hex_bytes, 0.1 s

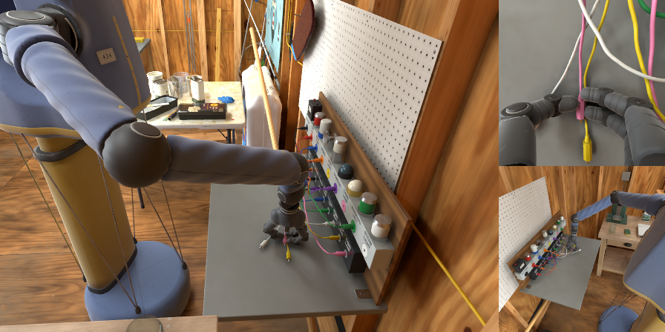R 137 829 815, 3 97 24, 99 0 -14, 5, tips 0 -17 158, 15 7 161, -15 14 160. Base. Camera 837, 1 54 84, 100 -1 0

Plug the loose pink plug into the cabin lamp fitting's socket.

800800800800800800FFF80080E7FF8007F3800800800800800800800
